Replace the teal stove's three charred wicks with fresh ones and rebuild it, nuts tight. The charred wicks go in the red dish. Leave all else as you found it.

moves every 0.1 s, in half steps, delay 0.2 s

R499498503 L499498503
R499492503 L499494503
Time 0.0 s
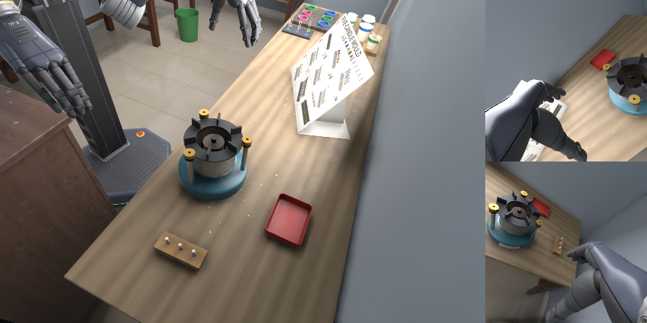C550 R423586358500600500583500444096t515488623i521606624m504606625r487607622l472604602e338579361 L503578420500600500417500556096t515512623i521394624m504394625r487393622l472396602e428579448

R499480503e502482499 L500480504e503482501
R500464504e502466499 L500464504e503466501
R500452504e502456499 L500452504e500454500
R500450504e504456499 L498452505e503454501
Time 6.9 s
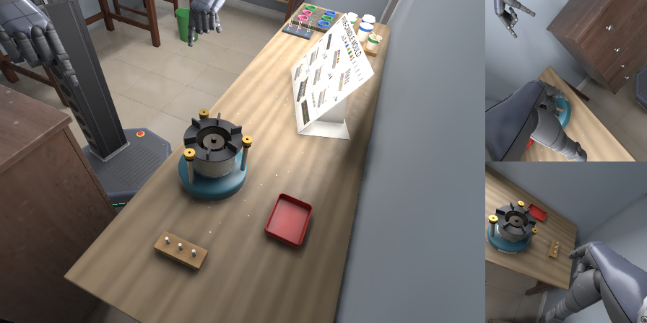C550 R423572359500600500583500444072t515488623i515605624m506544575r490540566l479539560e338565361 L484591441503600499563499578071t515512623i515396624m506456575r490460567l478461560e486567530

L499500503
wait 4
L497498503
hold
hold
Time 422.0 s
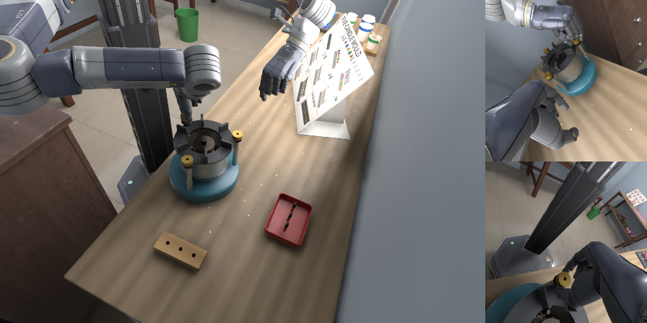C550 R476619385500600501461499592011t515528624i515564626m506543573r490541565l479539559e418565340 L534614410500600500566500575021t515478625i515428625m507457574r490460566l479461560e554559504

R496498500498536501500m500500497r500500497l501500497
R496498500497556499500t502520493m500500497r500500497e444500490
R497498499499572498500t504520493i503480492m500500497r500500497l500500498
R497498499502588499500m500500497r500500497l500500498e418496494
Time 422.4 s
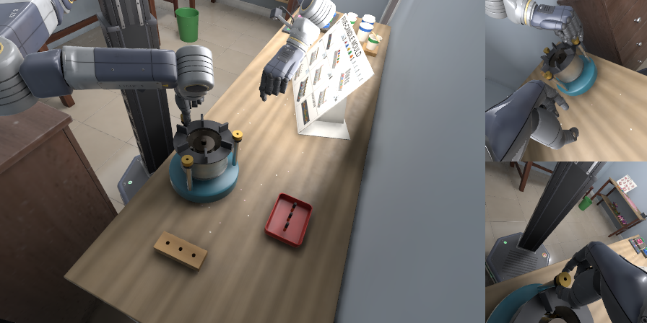C550 R476619385500600500479500598010t514529624i516564625m507544569r490540561l479539555e414564339 L534614410500600500566500575021t515478625i515428625m507457574r490460566l479461560e554559504

R497498499500598500500
R496498500499600498500t504519494m500500497r500501498l500501498e415470503
R496498501499596498500
R496498500499586498500e447440508
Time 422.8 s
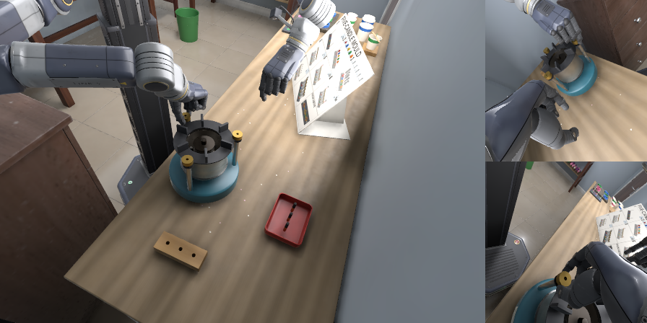C550 R476619385499600500544501590010t514529624i516564625m507544566r491540558l479539553e397563337 L534614409500600500566500575021t515478625i515428625m507457574r490460566l479461560e554559504

R497498499499578498500m500501498r499501499l500501499
R496498501500570500500
R496498501500562500500e502458506
R496498501500560500500i503479493r500501499l500501499e506496500
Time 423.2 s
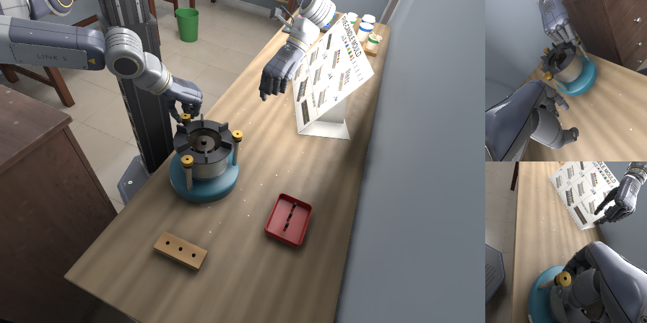C550 R476619384499600499588501547010t514529624i516564625m507544563r490541557l478541552e386551339 L534614410500600500566500575021t515478625i515428625m507457574r490460566l479461560e554559504

R494498502499560498500
R496498501499562498500
R496498501500564500500
R496498501500572500500e565532492
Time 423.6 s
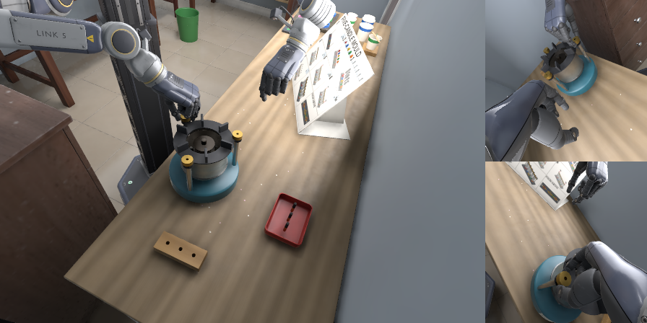C550 R476619384500600500600500503010t514530624i515565625m507545562r490542556l478542551e387547339 L534614409500600500566500575021t515478625i515428625m507457574r490460566l479461560e554559504

R499498503498580501500
R499498503498582501500
R496498501498578501500e612514512
R496498501498566501500e594500515
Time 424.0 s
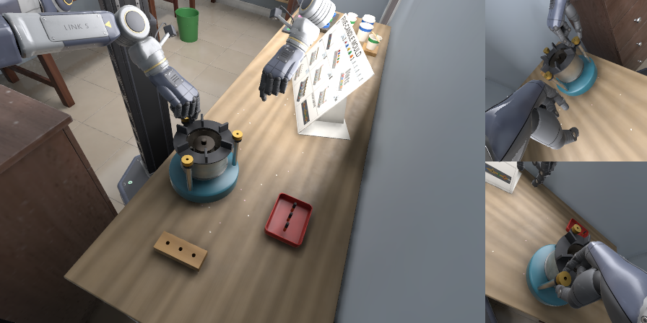C550 R476619384500600501587501450010t515529624i515565625m507545562r490542556l478542551e400555337 L534614409500600500566500575021t515478625i515428625m507457574r490460566l479461560e554559504

R499498503498550501500
R498496501498530501500
hold
R496498501
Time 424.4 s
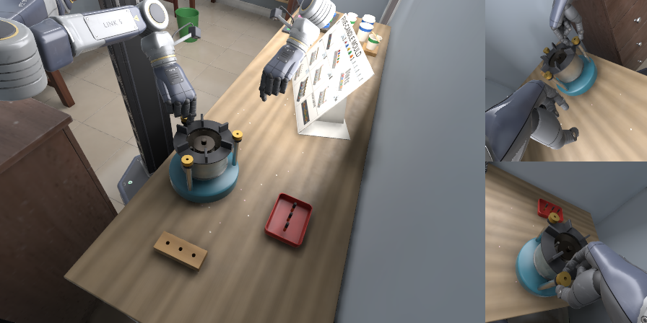C550 R476619385500600500557500418010t514529624i515564625m507545562r490542556l478542551e420558340 L534614410500600500566500575021t515478625i515428625m507457574r490460566l479461560e554559504

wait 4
R496496501
hold
hold
Rt502513497i502486496
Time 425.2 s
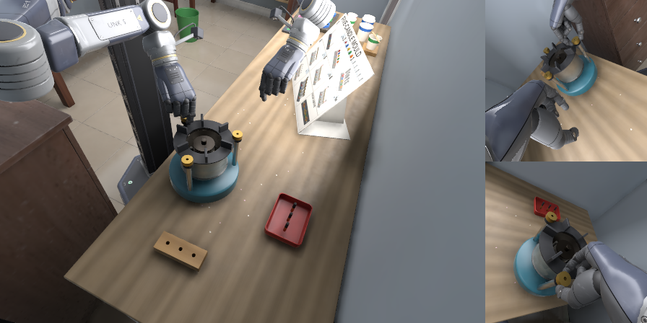C550 R476619384499600500555500417010t515529624i515564625m507545562r490542556l478542551e422558341 L534614409500600500566500575021t515478625i515428625m507457574r490460566l479461560e554559504

R496498501500498500500t500503499i500497499
R496498501500484500500t500499500i500501500e477488492
R496498501500466500500t500498500i500502500
R496498500500448500500t500497500i500503500
R496498500502432499500t500496500i500504500m500500501r500500501l500500501e400474486
R496500501502418499500m500499506r500500503l500498503
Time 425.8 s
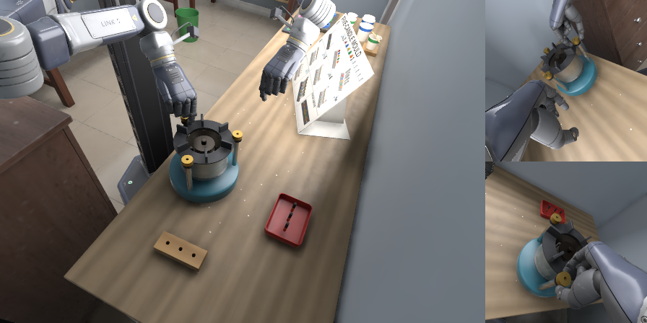C550 R476619385499600500565500424014t515527624i515567626m507545562r490542556l478542551e418557339 L534614410500600500566500575021t515478625i515428625m507457574r490460566l479461560e554559504

R496500501500408500500m500500507r500499504l501497504e384464500
R496500501502410499500m500500506r500498507l500499504
R498498501502418499500m500500506r500500504l501500503e445432517
R500498500501432497500m500499504r500500503
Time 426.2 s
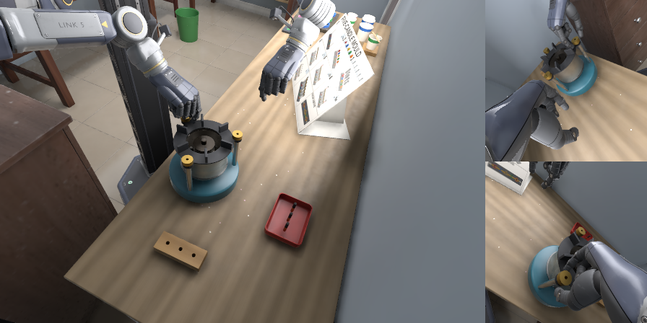C550 R475619385498600499597501474019t515524624i515571626m507544568r490542559l478540553e395550338 L533614409500600500566500575021t515478625i515428625m507457574r490460566l479461560e554559504

R501498497501442497500m499500503r500500502l500500502e481478507
R501498497502444499500l500500502e485532495
R500498500500440500500r500500502e483592485
R498498501501434497500m500500501l500500502e496620489
